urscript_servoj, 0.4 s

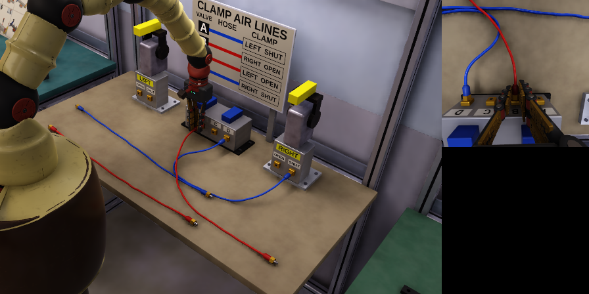R joints -2 44 33 66 0 37 0, 699 23 926, -1 0 -100, -2 100 0, 17. Torso joints 409. Base. Camera -374 -882 1901, 64 47 -60, 63 -78 5
servoj([-0.0306, 0.7620, 0.5778, 1.1518, 0.0076, 0.6526, 0.0027])
rq_move(223)
set_torso([0.409])
set_base([0.000, 0.000, 0.0000])

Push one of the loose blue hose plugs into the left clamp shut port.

servoj([-0.0319, 0.7609, 0.5771, 1.1520, 0.0071, 0.6550, 0.0018])
rq_move(191)
set_base([0.000, 0.000, -0.0003])
